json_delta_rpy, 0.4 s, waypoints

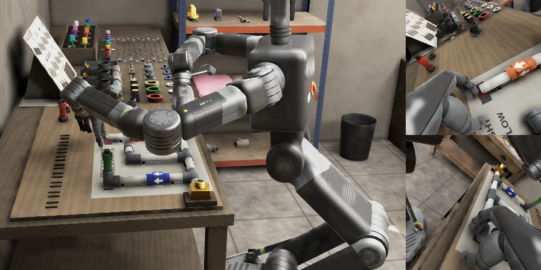R 297 96 898, 0 0 -100, -43 90 0, 42, tips 15 18 124, 24 75 125, 7 75 125, -10 40 66, -21 39 60. L 529 268 893, -19 -9 -98, -43 90 0, 42, tips 15 -18 124, 24 -75 125, 6 -76 126, -10 -40 66, -21 -39 60. Base. Camera -215 1700 1571, 26 -89 -38, -96 -29 2

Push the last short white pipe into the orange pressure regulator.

{"right": {"position": {"x": 1.4, "y": 0.5, "z": -0.1}, "thumb": {"thumb_x": 0.1, "thumb_y": 0.1, "thumb_z": 0.0}, "index": {"index_x": 0.0, "index_y": 0.1, "index_z": 0.0}, "middle": {"middle_x": -1.0, "middle_y": 0.0, "middle_z": 0.0}, "ring": {"ring_x": -0.1, "ring_y": 0.0, "ring_z": 0.1}, "little": {"little_x": 0.2, "little_y": 0.0, "little_z": 0.1}}, "left": {"position": {"x": -3.6, "y": -1.7, "z": -0.3}, "rotation": {"roll": 0.2, "pitch": 0.1, "yaw": -0.2}, "thumb": {"thumb_x": 0.0, "thumb_y": 0.8, "thumb_z": -0.1}, "index": {"index_x": 0.0, "index_y": -0.1, "index_z": 0.0}, "middle": {"middle_x": 0.0, "middle_y": -0.1, "middle_z": 0.0}, "ring": {"ring_x": -0.2, "ring_y": 0.1, "ring_z": -0.4}, "little": {"little_x": 0.3, "little_y": 0.0, "little_z": 0.0}}, "base": {"forward": 0.0, "left": 0.1, "turn_left": 0.0}}
